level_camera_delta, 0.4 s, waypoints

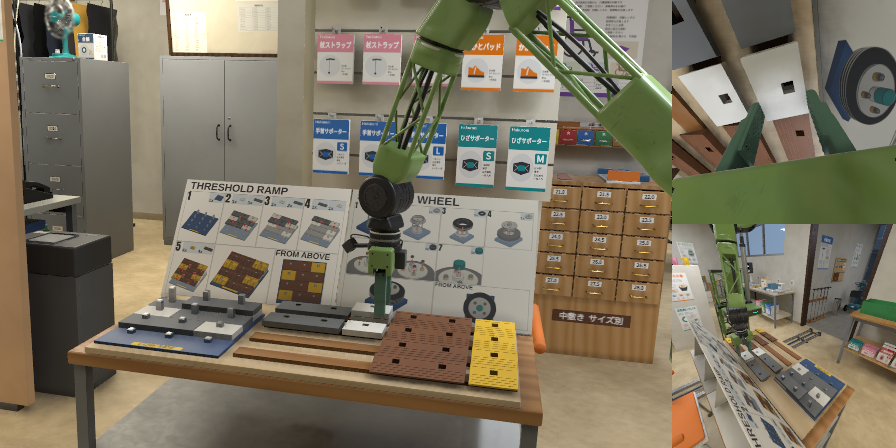R 109 434 1348, 0 100 0, 23 0 97, 55. Base. Camera 478, 1 19 98, 100 -3 0

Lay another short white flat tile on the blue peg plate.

R472456503500500500490
